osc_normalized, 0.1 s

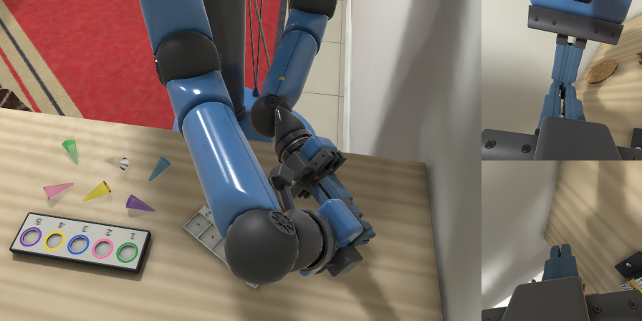R 698 -135 108, -3 76 -64, 3 -64 -77, 2. L 668 -137 108, 100 1 3, 3 -64 -76, 9. Camera 840 -395 635, -51 25 -82, 45 89 0

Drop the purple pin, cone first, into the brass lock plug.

[0.000, 0.000, 0.000, 0.000, 0.000, 0.000, 0.92, 0.011, 0.000, -0.004, 0.000, 0.000, 0.000, 0.80]
